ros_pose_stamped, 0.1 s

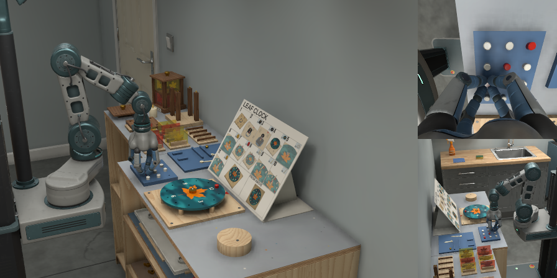R 351 101 22, 0 0 -100, 72 -69 0, 9, tips 0 -14 157, 14 0 157, 0 14 157, -14 0 157. Base. Camera -140 -1639 871, 37 85 -38, 92 -39 0
pose: {position: {x: 0.3506, y: 0.1005, z: 0.0219}, orientation: {x: 0.920, y: 0.392, z: 0.001, w: 0.001}}
gripper: {position: 0.0091}
thumb: {thumb_x: 0.0000, thumb_y: -0.0141, thumb_z: 0.1571}
index: {index_x: 0.0138, index_y: 0.0000, index_z: 0.1575}
middle: {middle_x: 0.0000, middle_y: 0.0140, middle_z: 0.1575}
ring: {ring_x: -0.0143, ring_y: 0.0000, ring_z: 0.1571}
base: {forward: 0.0000, left: 0.0000, turn_left: 0.000}

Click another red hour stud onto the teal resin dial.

pose: {position: {x: 0.3507, y: 0.1007, z: 0.0318}, orientation: {x: 0.920, y: 0.392, z: 0.001, w: 0.001}}
gripper: {position: 0.0000}
thumb: {thumb_x: 0.0000, thumb_y: -0.0093, thumb_z: 0.1545}
index: {index_x: 0.0065, index_y: 0.0000, index_z: 0.1536}
middle: {middle_x: 0.0000, middle_y: 0.0067, middle_z: 0.1536}
ring: {ring_x: -0.0067, ring_y: 0.0000, ring_z: 0.1534}
base: {forward: 0.0001, left: 0.0000, turn_left: 0.000}
